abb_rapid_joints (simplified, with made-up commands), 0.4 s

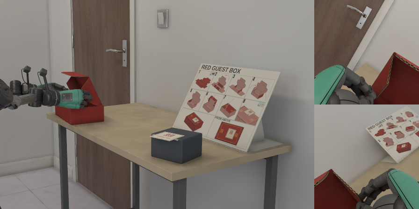R joints 16 46 -52 118 -50 -54 161, 509 -115 859, 75 58 -31, 65 -74 19, 1, tips 22 44 123, 25 62 127, 8 60 128, -10 42 56, -22 42 51. L joints -10 11 -19 117 -47 -24 123, 504 99 847, 72 -61 -32, -68 -72 -16, 0, tips 17 -50 122, 25 -55 126, 6 -52 123, -10 -42 56, -22 -41 52. Torso joints 240. Base. Camera -123 -1704 1146, 52 84 -18, 85 -52 1
T_ROB_R: MoveAbsJ [15.5,45.8,-51.8,117.8,-50.4,-53.8,160.8], v10, fine, tool0;
T_ROB_R: g_MoveTo 1.4;
T_ROB_R: Set_thumb [22.4,44.3,122.6];
T_ROB_R: Set_index [25.3,61.8,127.3];
T_ROB_R: Set_middle [7.6,59.6,127.9];
T_ROB_R: Set_ring [-10.4,42.4,55.7];
T_ROB_R: Set_little [-22.0,41.6,50.6];
T_ROB_L: MoveAbsJ [-10.5,11.4,-19.0,116.5,-47.0,-24.0,123.2], v10, fine, tool0;
T_ROB_L: g_MoveTo 0.0;
T_ROB_L: Set_thumb [17.0,-49.6,121.9];
T_ROB_L: Set_index [24.7,-55.3,126.4];
T_ROB_L: Set_middle [6.0,-52.0,122.7];
T_ROB_L: Set_ring [-10.4,-41.8,56.2];
T_ROB_L: Set_little [-21.8,-41.1,51.6];
Set_torso [239.7];
Set_base [0.0,0.0,0.0];

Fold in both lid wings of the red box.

T_ROB_R: MoveAbsJ [15.2,45.2,-52.6,116.2,-51.2,-52.6,161.9], v30, fine, tool0;
T_ROB_R: g_MoveTo 0.1;
T_ROB_R: Set_thumb [17.2,55.6,117.8];
T_ROB_R: Set_index [21.6,46.6,122.4];
T_ROB_R: Set_middle [5.7,44.0,120.7];
T_ROB_R: Set_ring [-10.2,42.3,55.9];
T_ROB_R: Set_little [-21.2,40.8,51.0];
T_ROB_L: MoveAbsJ [-10.5,12.1,-18.9,115.9,-47.5,-23.2,124.3], v20, fine, tool0;
T_ROB_L: Set_thumb [16.8,-58.6,118.0];
T_ROB_L: Set_index [21.7,-44.7,122.8];
T_ROB_L: Set_middle [6.1,-48.9,121.7];
T_ROB_L: Set_ring [-10.4,-42.8,56.2];
T_ROB_L: Set_little [-21.3,-40.7,52.0];
